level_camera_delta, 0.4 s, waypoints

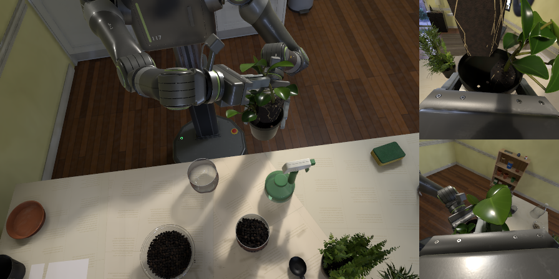R 56 503 443, 81 43 40, 54 -28 -79, 5. L 70 699 463, -22 31 -92, -97 0 23, 92. Camera 1052, -11 85 51, 99 12 0

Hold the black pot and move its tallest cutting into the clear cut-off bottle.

R512466465500536499501 L500500500500500500498
